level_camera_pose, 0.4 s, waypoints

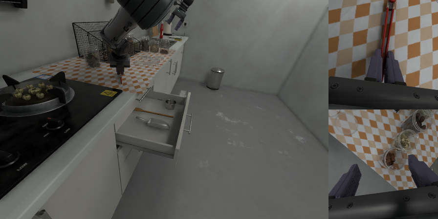R 77 72 1390, -47 88 2, -59 -33 74, 94. L -216 289 795, -17 78 60, 96 0 28, 11. Base. Camera 584, 5 54 84, 100 -10 0
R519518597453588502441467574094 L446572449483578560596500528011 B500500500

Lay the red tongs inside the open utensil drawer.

L446571449482578560596500528006
